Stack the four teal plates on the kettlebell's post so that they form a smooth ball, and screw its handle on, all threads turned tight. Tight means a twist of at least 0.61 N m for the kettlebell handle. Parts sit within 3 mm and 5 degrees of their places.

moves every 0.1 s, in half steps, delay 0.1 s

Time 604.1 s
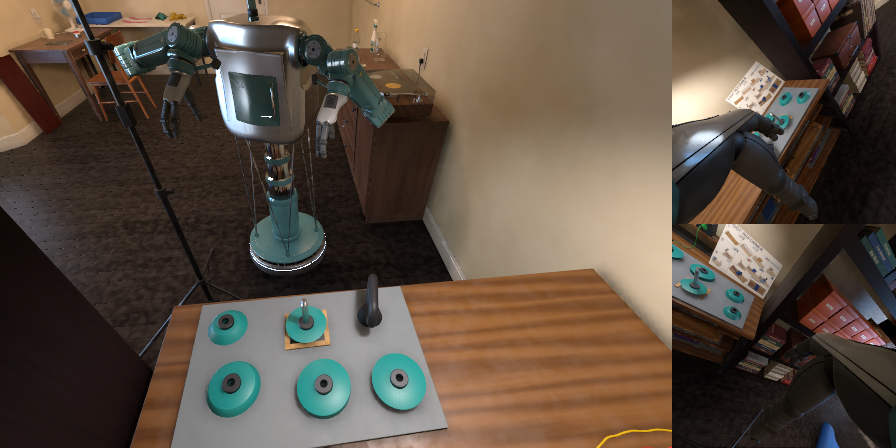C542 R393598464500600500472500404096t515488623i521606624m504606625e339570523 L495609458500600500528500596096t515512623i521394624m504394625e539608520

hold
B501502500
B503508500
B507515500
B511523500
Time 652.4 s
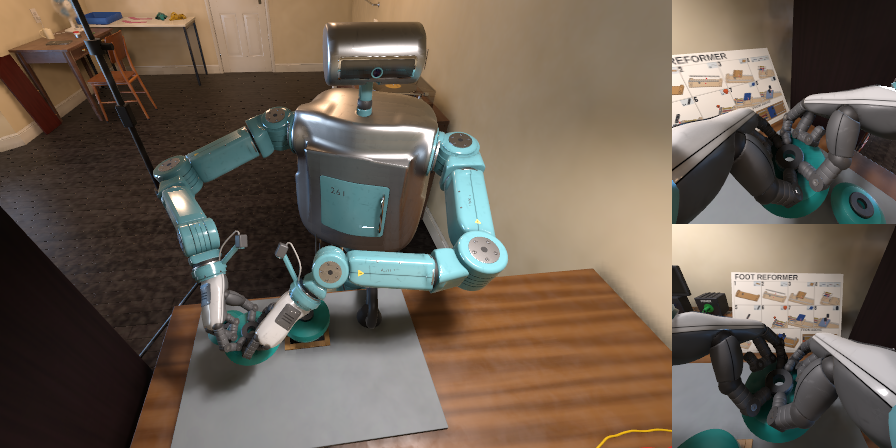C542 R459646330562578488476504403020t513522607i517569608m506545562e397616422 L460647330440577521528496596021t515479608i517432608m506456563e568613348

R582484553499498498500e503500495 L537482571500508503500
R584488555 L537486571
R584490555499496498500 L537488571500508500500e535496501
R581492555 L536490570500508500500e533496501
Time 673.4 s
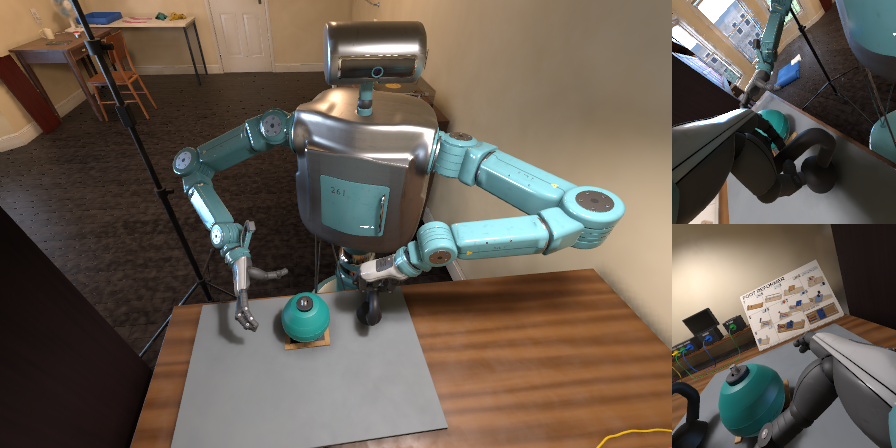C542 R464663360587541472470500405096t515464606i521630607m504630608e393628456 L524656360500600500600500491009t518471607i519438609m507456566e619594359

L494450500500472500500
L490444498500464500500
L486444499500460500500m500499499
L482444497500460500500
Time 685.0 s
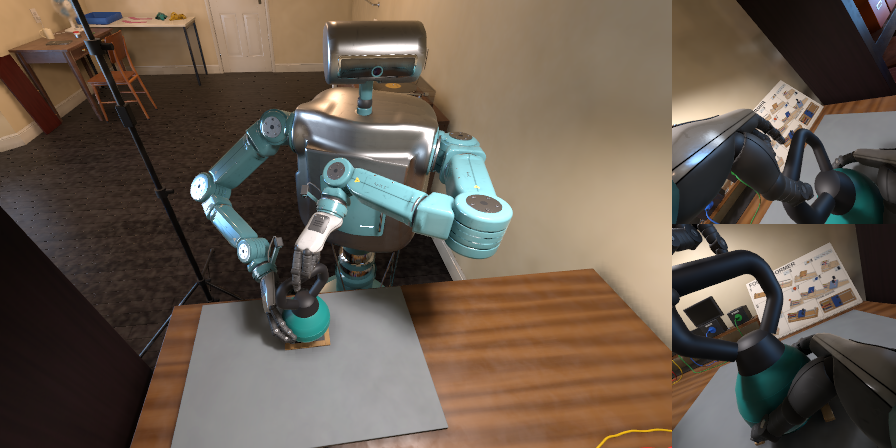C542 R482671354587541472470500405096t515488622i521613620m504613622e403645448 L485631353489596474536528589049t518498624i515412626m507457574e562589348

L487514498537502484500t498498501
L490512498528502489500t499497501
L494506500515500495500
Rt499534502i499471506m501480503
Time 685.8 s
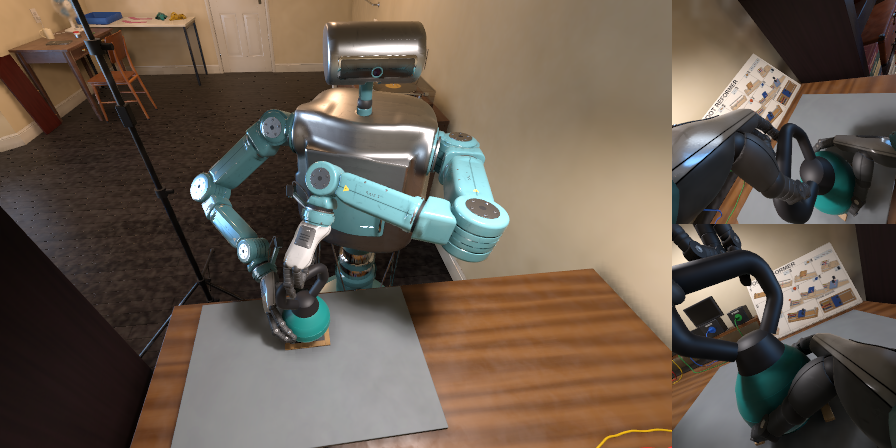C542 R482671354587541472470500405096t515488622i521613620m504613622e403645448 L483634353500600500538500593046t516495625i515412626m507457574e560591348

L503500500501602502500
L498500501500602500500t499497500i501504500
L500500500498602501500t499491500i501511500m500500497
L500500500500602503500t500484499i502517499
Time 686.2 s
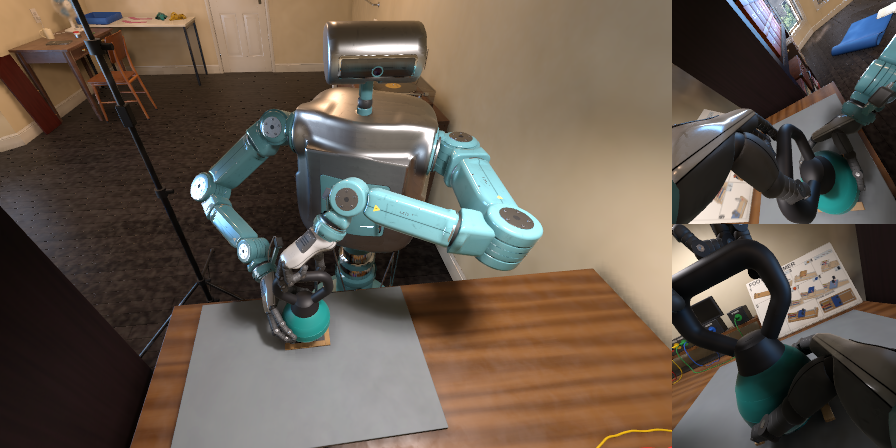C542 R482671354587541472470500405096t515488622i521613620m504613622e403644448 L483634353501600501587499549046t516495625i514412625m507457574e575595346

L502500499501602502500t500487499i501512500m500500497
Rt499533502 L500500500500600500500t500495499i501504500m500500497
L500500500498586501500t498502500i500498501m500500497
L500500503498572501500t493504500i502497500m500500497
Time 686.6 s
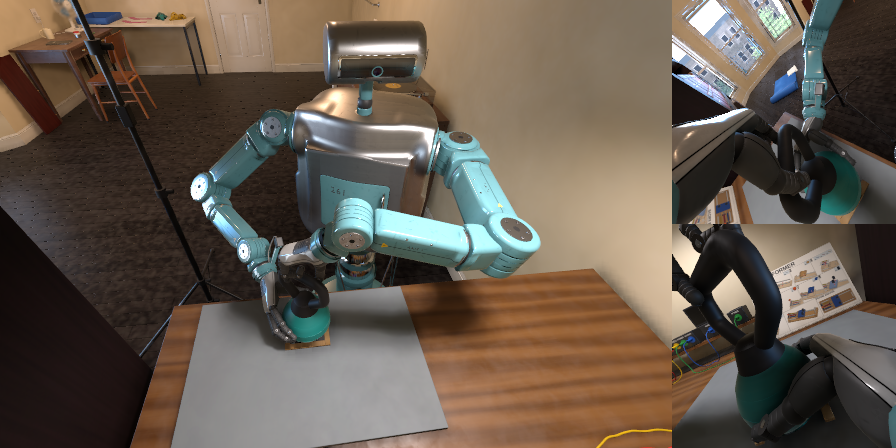C542 R482671354587541472469500405096t515488622i521613620m504613622e404645448 L483634352500600501596500472032t524485624i513420625m507456570e576600346

L502502506500568500500t489505500i502497500m500500497
L502502506500566500500t487505500i503497500
L502502506497552500500t486506500m500500501
L505502506497538500500i503498501
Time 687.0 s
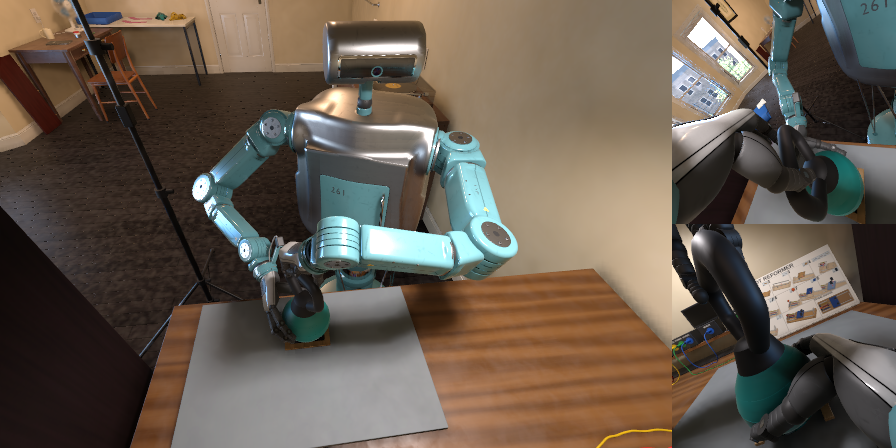C542 R482671354586541470468500405096t515488622i521613620m504613622e404646449 L482634352499600501578501437035t531486624i513417625m507456567e568603347

L505502506499534498500t484507501i503497501m500500503
L505502506499534498500m500500503
L507502505499532498500
L507504505499532498500m500500502e477494504
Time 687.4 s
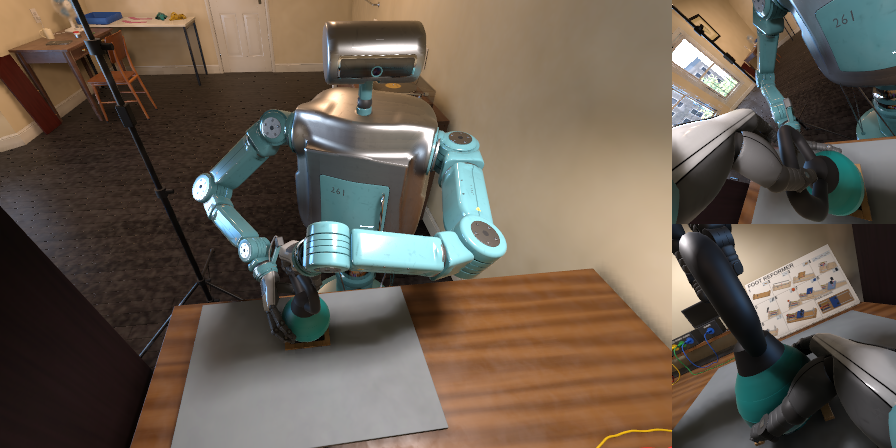C542 R482671354586541471468500405096t515488622i521613620m504613622e404646449 L482634352499600501567501426037t531488624i512415626m507457570e563603348

L505504503499532498500i503498500e477490504
Rt498532502i500470506m500479503 L505504503499530498500m500500501
L505504503497530500500
L507504502497530500500t486505500m500500501
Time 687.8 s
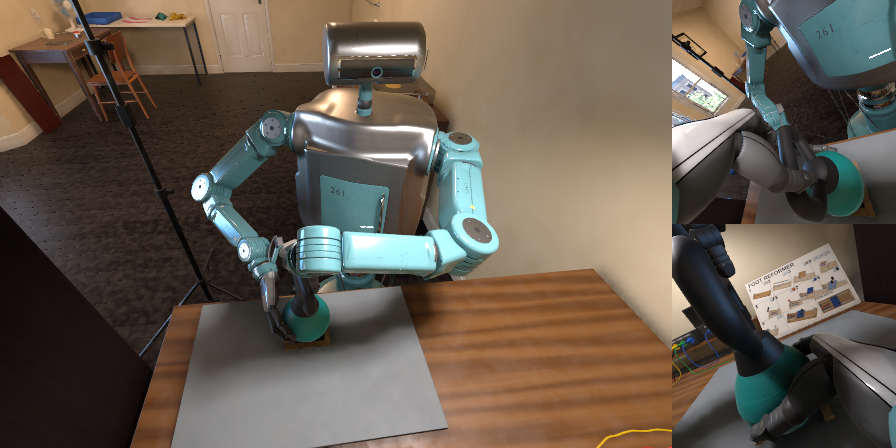C542 R482671354587541471469500405096t515488622i522613620m504613622e404645448 L482634353500600501557501418038t529488625i512415626m507457572e559602348

L506504500499530498500
L506504500499532498500
L504502502499544498500
L506504500499558498500
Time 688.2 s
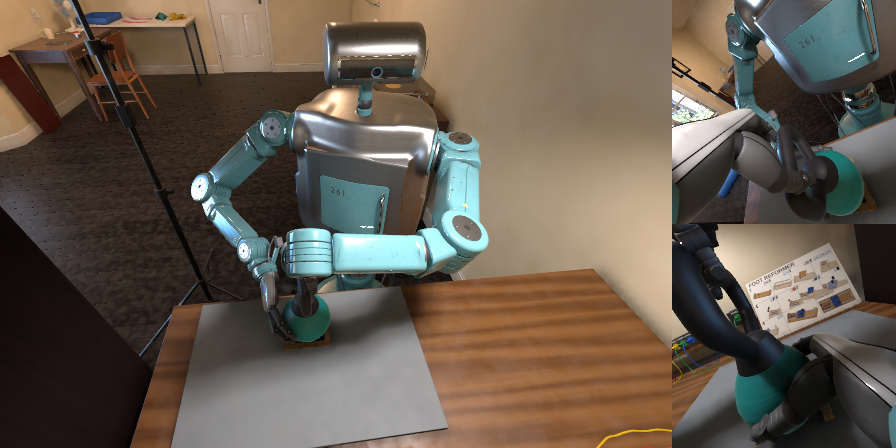C542 R482671354587541472469500405096t515488622i522613620m504613622e404645448 L482634353499600501540501408038t528488625i512414625m507457572e555601349

L506504500499566498500e439468523
L508504501497568500500e444454524
L508504501497556500500
L507504499499544498500e462478520
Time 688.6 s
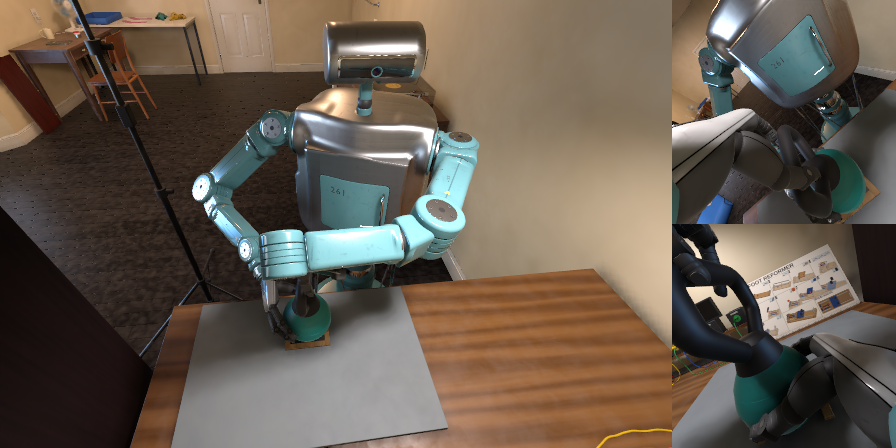C542 R482671355586541471468500405096t516488622i521612620m504612622e404646449 L482634353499600501509501400038t536488624i512414625m507457572e545596353

L509504498499538498500
L509504498496536498500e472482516
Rt497532503 L509504498497536497500e472482519
L509504495499534498500e473486518
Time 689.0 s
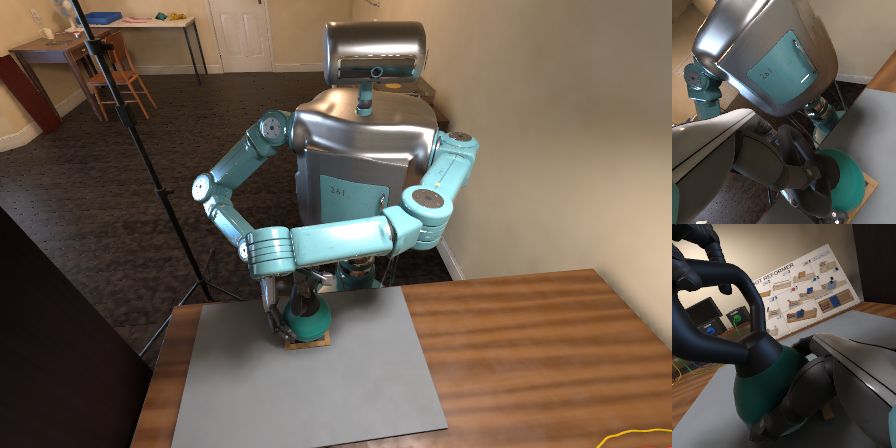C542 R482671355586541471468500405096t516487622i522612620m504612622e404646449 L482634353499600501491501400038t536487624i512413625m507457572e540592356

L509504495499528498500
hold
hold
hold
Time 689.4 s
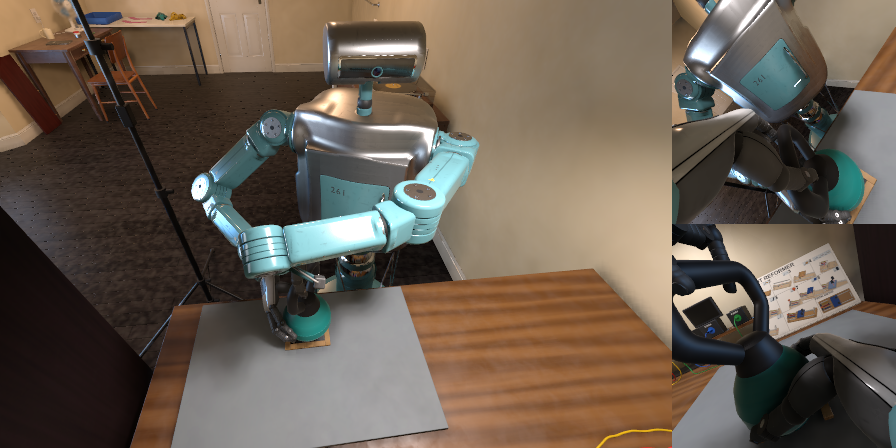C542 R482671355587541472469500405096t515487622i522611620m504612623e404645448 L482634353499600501481501402038t532487624i512412625m507457572e537590358

R500500497500500500500
Rt497532503
hold
hold
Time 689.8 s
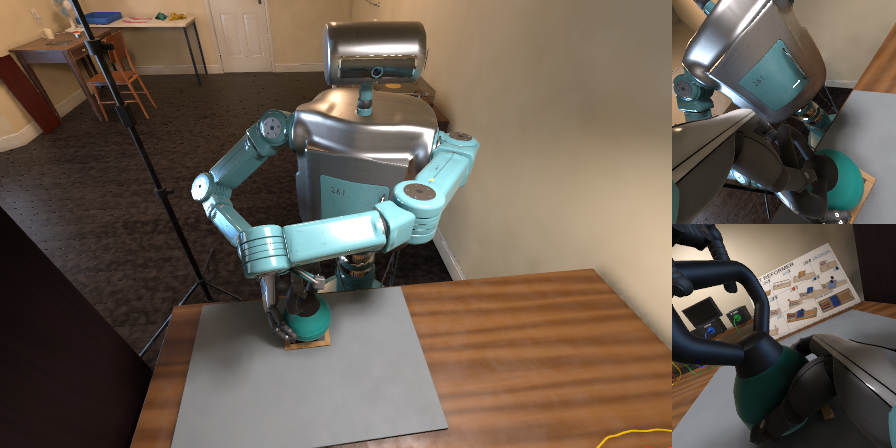C542 R482671355587541471469500405096t515487622i522611620m504611623e404645448 L482634353499600501480501402038t530487625i512412625m507457572e537590358

R500500497500500500500
hold
hold
hold
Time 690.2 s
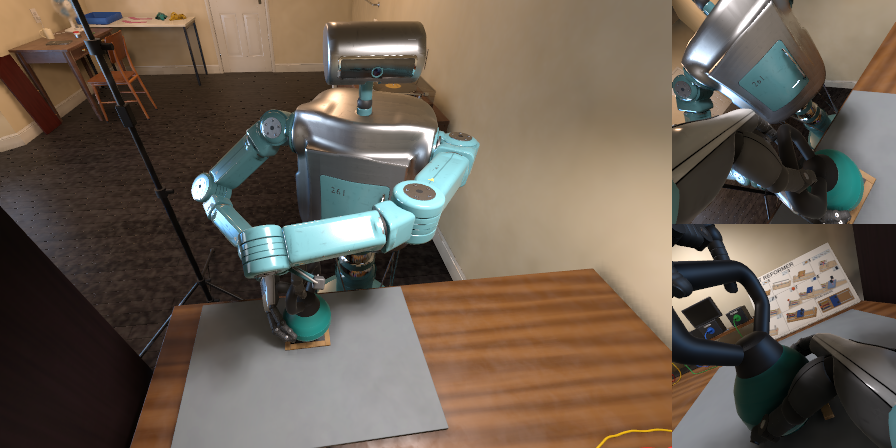C542 R482671355587541471468501405096t514487622i522611620m504612623e404645448 L483634353500600501479501402039t529488625i512412625m507457572e537590358

Rt498530503i499473505m501482502 L503502497499506498500
R500500497498498501500t499514503i499487504m500491502 L503502497499492498500
Rt500499500i500501500m499500500 L503502497499478498500
Rt500499499i500501499m500501499 L503500497499470498500
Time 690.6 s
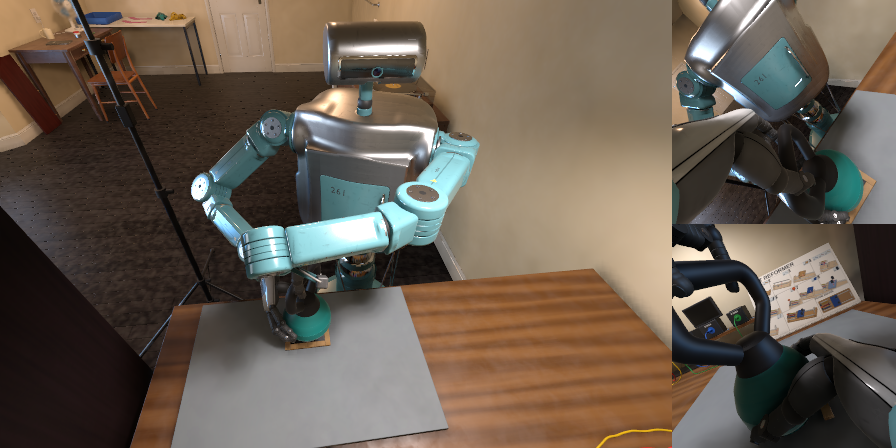C542 R482671355587541472469500405096t514487622i522612620m504612623e404645448 L483634353500600501483501401040t526489625i513412625m507457572e538591357

R499500498500498500500t500499499i501502499m500502499 L502498499499468498500
R496498501t500500499i501502498m501502498 L500492500499466498500
R490496503t500497499i500503498m500503498 L500482500499464498500t497502500i500499500m500500502e541484486
R480490507t500491495i500510493m500508494 L502468499500462500500
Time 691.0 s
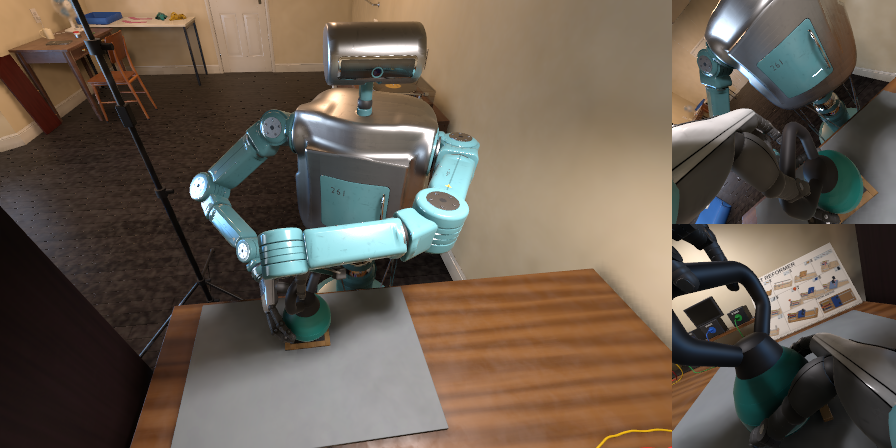C542 R481671354587541472470500405096t514484620i522614619m504614621e403644448 L483633353500600501511501401044t516493625i515413626m507457573e545591353

R467484510t503485491i499514489m500513490 L502454499500462500500
R452476515t500484488i499512491m500512490 L500442500500464500500
R442468518i499507494m500509492 L500434500500468500500
R442462521t499495495i500503498m500505496 L501440502500472500500
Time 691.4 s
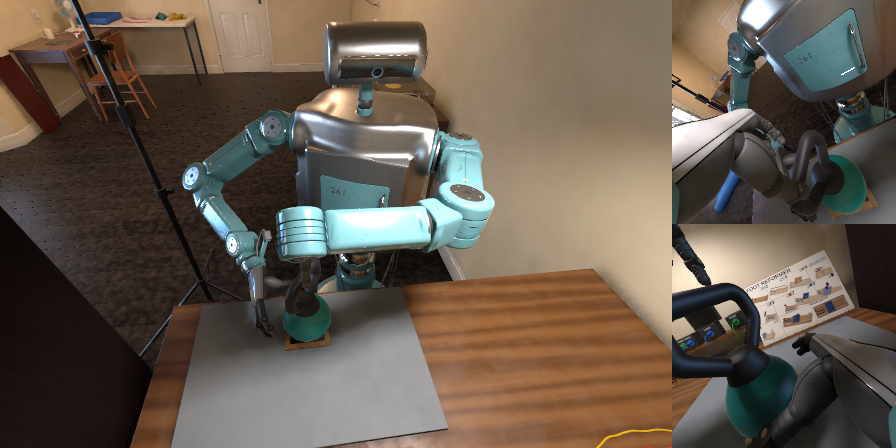C542 R473667357587541472470500405096t515467611i521628609m504627611e398638451 L483622353500600500537500407045t515495625i515412626m506457574e553586351

R446460517t500498497 L500450500500478500500
R458466512 L502466499500484500500e511476501
R468474509 L500478500500488500500e513478502
R484486506 L500490500e507488502
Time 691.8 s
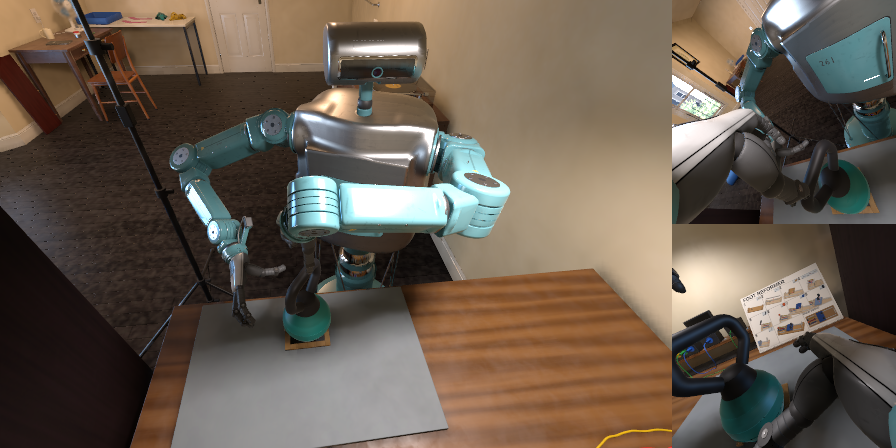C542 R463660360587541472470500405096t515464607i521630607m504630608e391625456 L483613353500600500550500413045t515495625i515412626m506457574e557580351

Le500500500
hold
hold
hold
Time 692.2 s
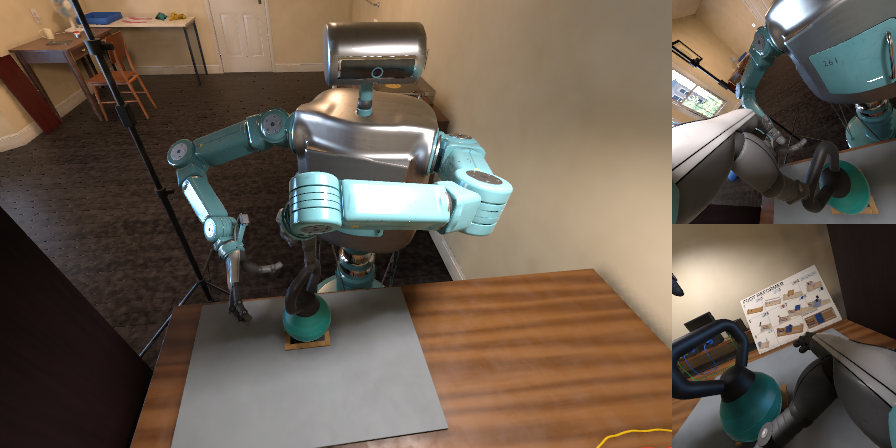C542 R461658361587541472470500405096t515464606i521630607m504630608e390622457 L483612353500600500552500415045t515495625i515412626m506457574e558579351

hold
hold
R500500500
hold
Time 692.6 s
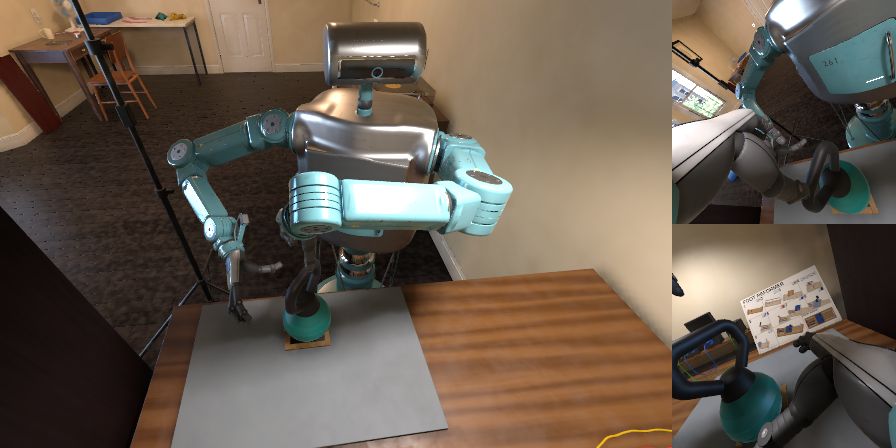C542 R461658361587541472470500405096t515464606i521630607m504630608e390622457 L483612353500600500552500415045t515495625i515412626m506457574e558579351

hold
hold
hold
hold
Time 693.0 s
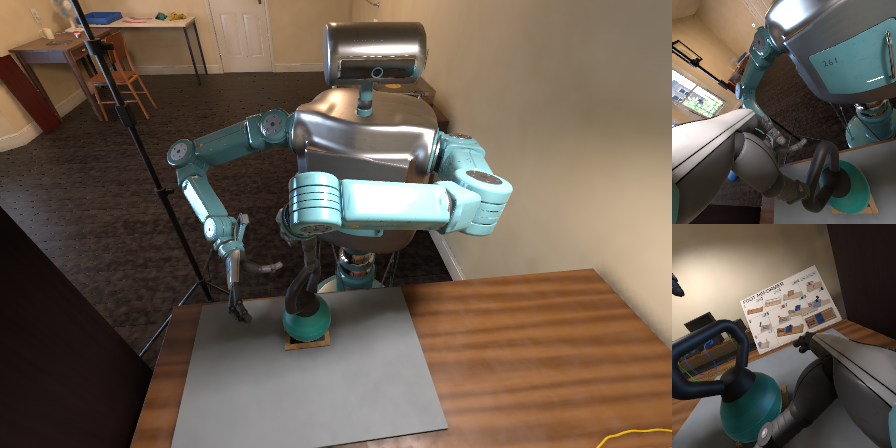C542 R461658361587541472470500405096t515464606i521630607m504630608e390622457 L483612353500600500552500415045t515495625i515412626m506457574e558579351

done
